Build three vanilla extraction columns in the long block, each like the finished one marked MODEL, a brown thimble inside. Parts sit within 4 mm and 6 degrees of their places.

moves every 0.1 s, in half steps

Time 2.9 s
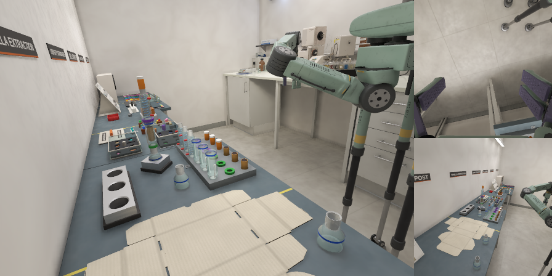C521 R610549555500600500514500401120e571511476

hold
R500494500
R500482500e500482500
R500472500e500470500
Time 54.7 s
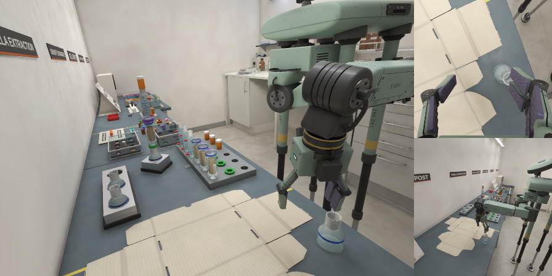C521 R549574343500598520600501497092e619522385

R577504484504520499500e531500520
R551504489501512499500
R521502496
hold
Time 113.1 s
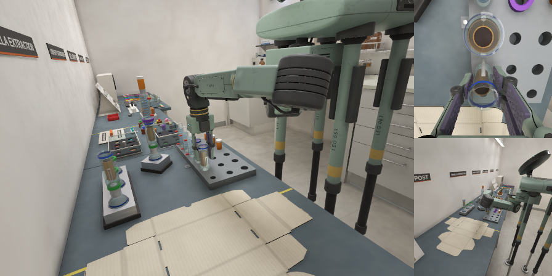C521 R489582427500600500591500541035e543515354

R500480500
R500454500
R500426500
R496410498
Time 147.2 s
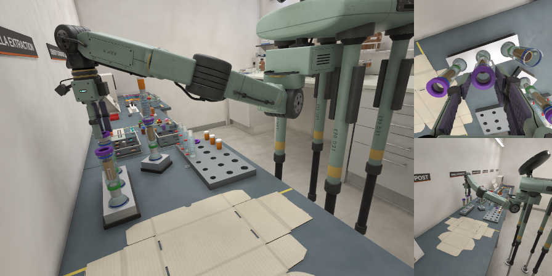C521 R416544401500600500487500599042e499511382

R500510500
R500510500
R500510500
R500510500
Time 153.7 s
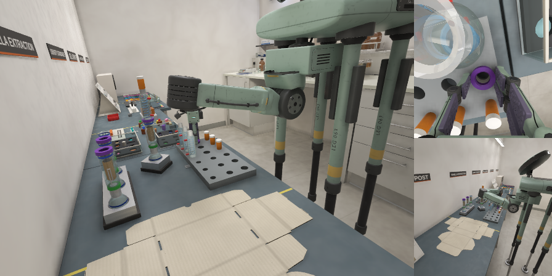C521 R476592495500600500484500599042e481522405

R500454498
R502426488
R506412474
R508408454500498500500
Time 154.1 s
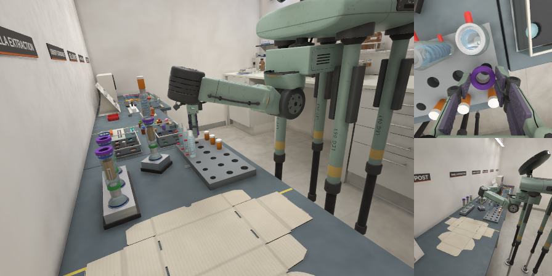C521 R476579492499600500484500599042e484516402

R512416434500496498500e542474440
R510424416500494498500e550484428
R508436410498494498500
R504448402498494500500
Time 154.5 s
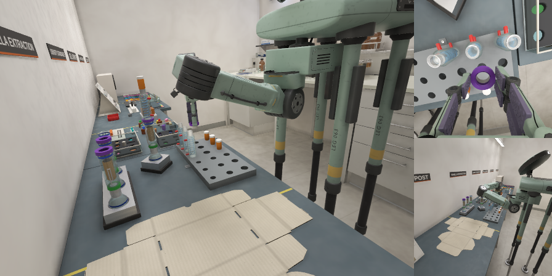C521 R479563477500600501481499598042e494511388

R500458394498492500500
R496468390500492498500
R490474390500492498500
R482476390498492498500e566524436
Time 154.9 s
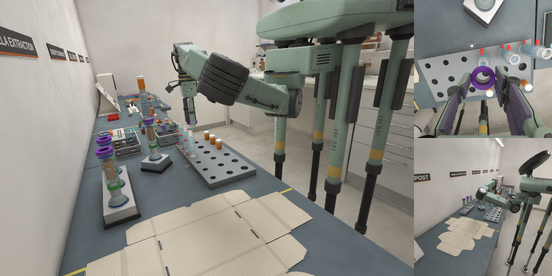C521 R478555455500600501476499597042e509513371

R470474392498490500500e568502452
R454474398498490500500e566482466
R440474406498488500500
R426474422498490500500
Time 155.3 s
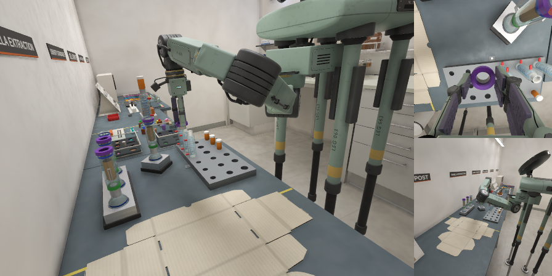C521 R469550434500600501469499595042e522512364

R414474432498490500500
R402476446498490500500
R396476462500490500500
R390478478500490502500
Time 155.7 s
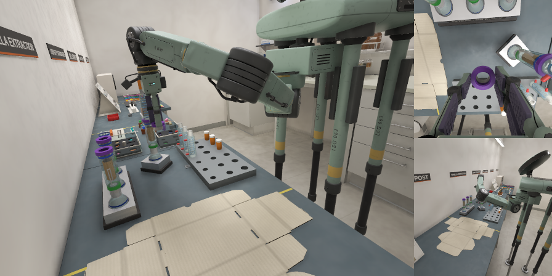C521 R450544422501600501462500593042e516510367

R388480488498492502500
R386482496498492502500
R386482504498492502500
R384482512498492502500
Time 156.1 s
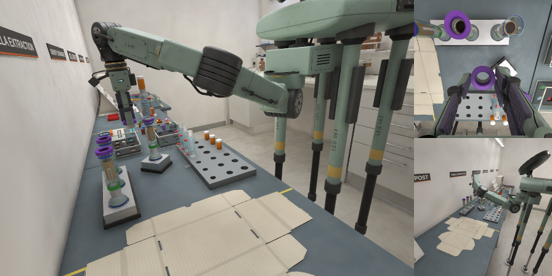C521 R428540420501600501456500590042e502508380

R388486516498494502500
R402494516498494504500
R422502514
R452516510
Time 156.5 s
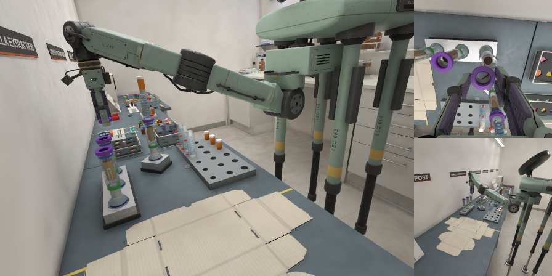C521 R408538423501600501453500588042e489508398

R474530506498498502500
R490526502
R496512502
hold
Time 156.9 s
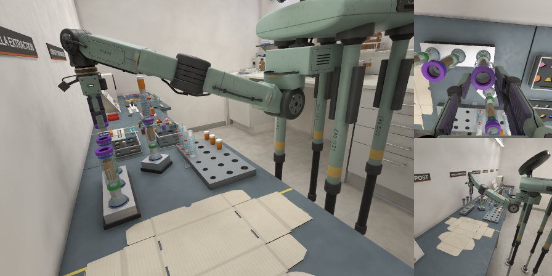C521 R405542423500600500452500588042e487510400

hold
hold
R500504500
R500508500
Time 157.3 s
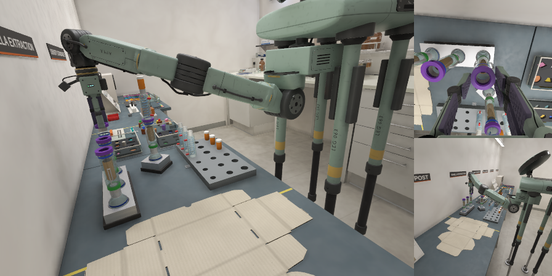C521 R405543424500600500452500588042e487510400

R500510500
R500510502
R500510502
R500510500
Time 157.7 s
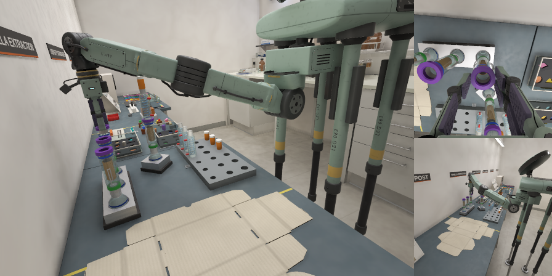C521 R405545424500600500452500588042e487511399

R500510500
R500510500
R500510500
R500510500
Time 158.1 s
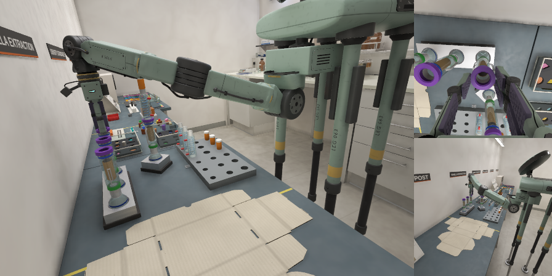C521 R405547424500600500452500588042e487512398

hold
R500502500
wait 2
R500500500500500500513
hold
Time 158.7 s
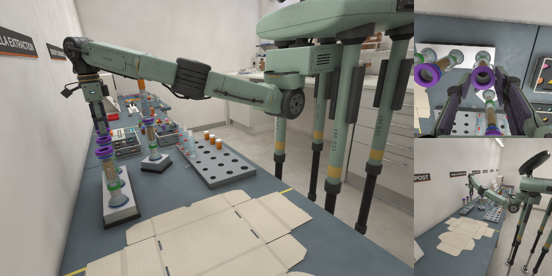C521 R405548424500600500452500588042e487512398

hold
hold
hold
hold
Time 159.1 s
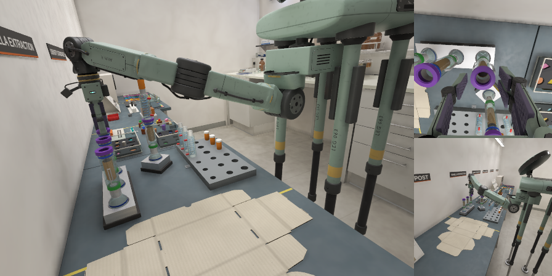C521 R405548424500600500452500588055e487512398

R502490500
R504472500
R514460498500500500495
R530464494500502502500
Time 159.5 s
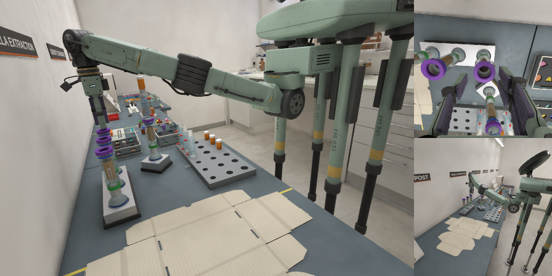C521 R407542424500600500452500588052e488510398

R552484488500502504500
R578502484498502504500e558500414
R598518486498502504500
R604524492498502504500
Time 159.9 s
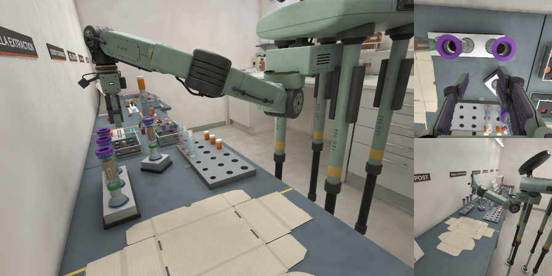C521 R423543421496600498454500589050e499509383

R608528502498502506500
R608528514496504506500
R604528526496504504500
R600528536498504504500
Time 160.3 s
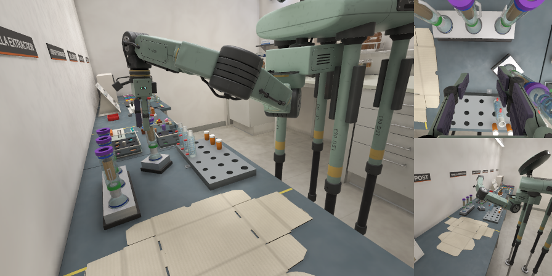C521 R444548424490599495456500590050e514509370

R596530548498502504500e538506472
R588528560498502506500e522504484
R578528570498504506500
R572528578498504504500
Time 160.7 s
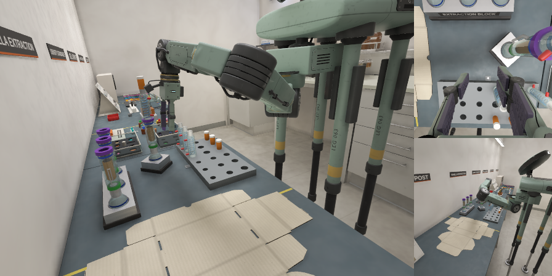C521 R462554437485599493458500591050e520509366

R566526584498502504500
R558524590498502504500e460484534
R546520580498502504500e446506536
R534516564500502502500e446518532
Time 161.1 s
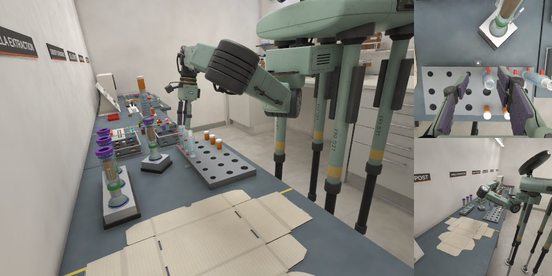C521 R473559454481598491459500591050e512507372

R520510538500502502500e468510520
R510504518
hold
hold
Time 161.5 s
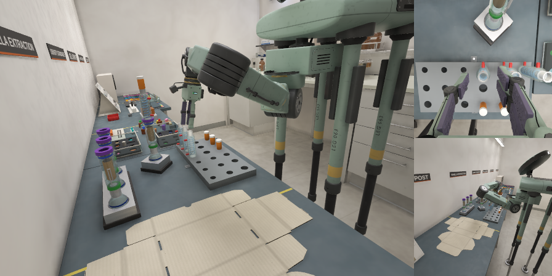C521 R475560457481598491460500591050e508507375

hold
R500518500
R500540500
R498562498
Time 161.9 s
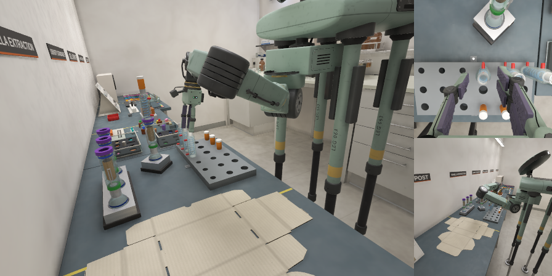C521 R475565457481598491460500591050e508509375

R498568500
R500568500
R502562500
R502548500
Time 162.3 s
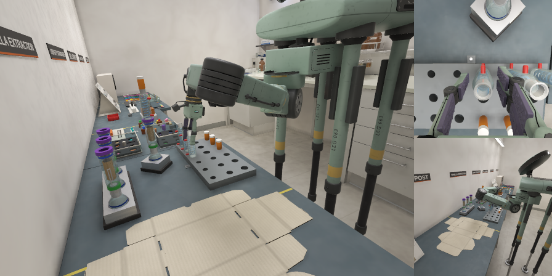C521 R475579457481598491460500591050e505514374

R502532500
R500514500
R500506500
hold
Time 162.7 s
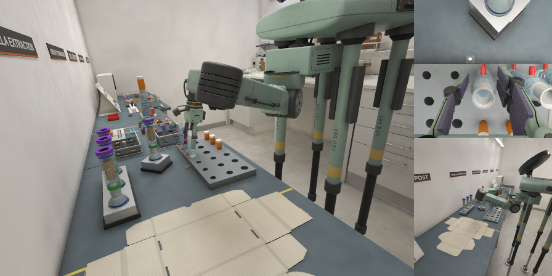C521 R475582457481598491460500591050e505515374

R500500500500500500479
hold
hold
hold
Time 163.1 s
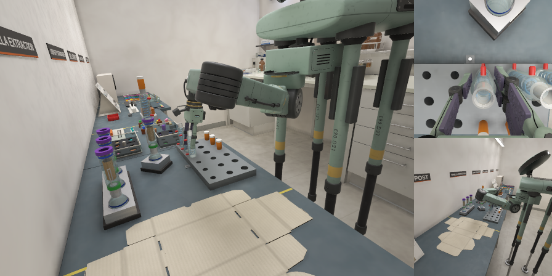C521 R475582457481598491460500591035e505515374

hold
hold
hold
hold
R500478500e502500496
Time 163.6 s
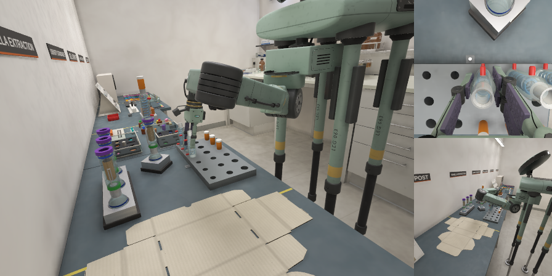C521 R475582457481598491460500591033e505515374

R500456500
R500430500
R498414496
R488412482
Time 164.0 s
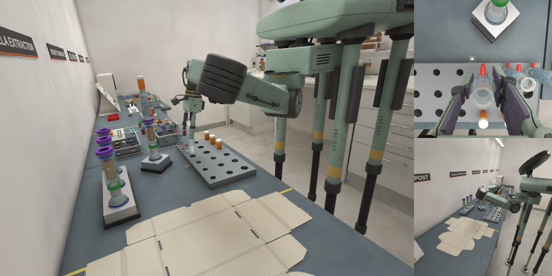C521 R475569457481598491460500592033e507511374

R478420464
R464434442
R454446426
R448452418500498500500e536514468
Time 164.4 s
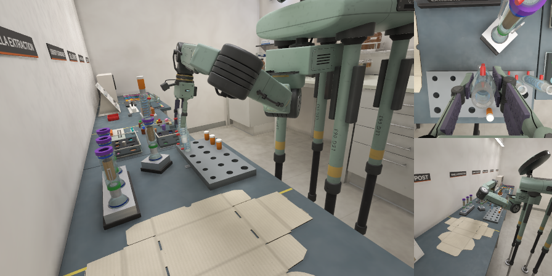C521 R468554446481598492460500592033e515509369

R448454416e530514474
R446454412
R448454414
R446452414
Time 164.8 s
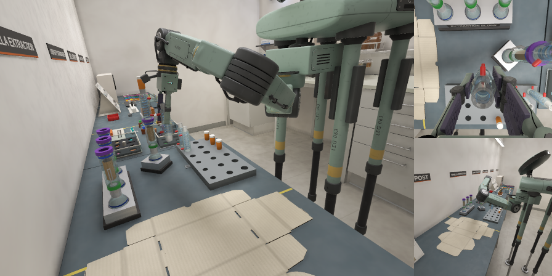C521 R457545428481598492459500591033e521511364

R448454416498498500500
R446454416
R448454416
R446452414
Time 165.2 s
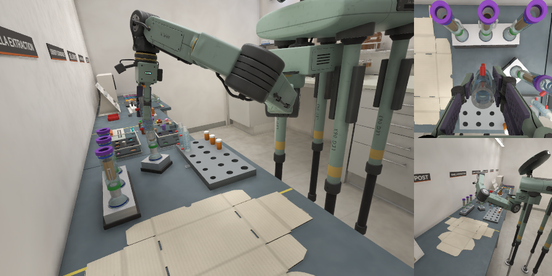C521 R446535411482598492458500591033e523510364

R448452414500498502500
R448454416
R446454416
R446458418
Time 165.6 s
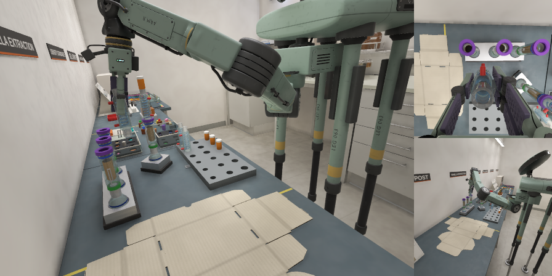C521 R436525393482598492458499591033e521507366

R448464422
R460486438
R472506458
R484526478e494520494
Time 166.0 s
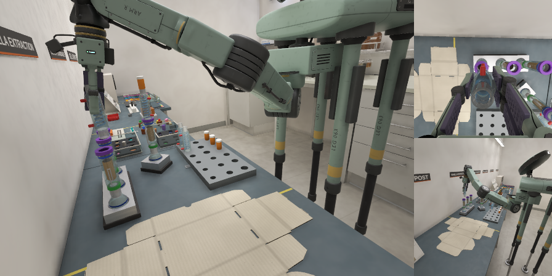C521 R427522379482598492457499591033e517505370

R492536492
R498528498
R500510500500498500500
hold
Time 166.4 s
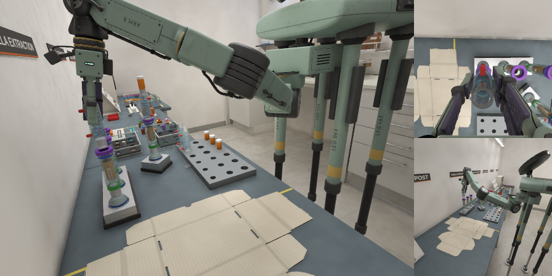C521 R426527378481598491457500590033e517508368

hold
hold
R500504502
R500508502
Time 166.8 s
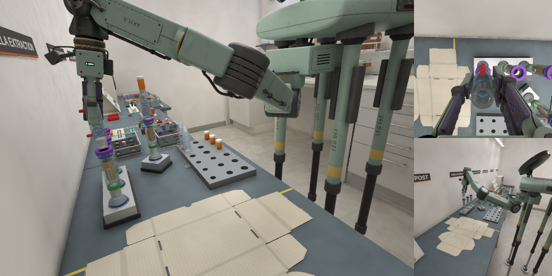C521 R426527378481598491457500590033e517509368

R500510502
R500510500
R500510500
R500510500
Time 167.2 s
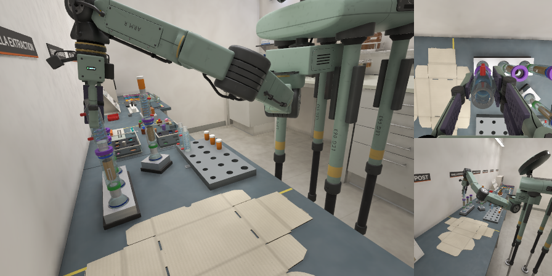C521 R426529379481598491457500590033e517510367

R500510500
R500510500
R502510498
R502510498
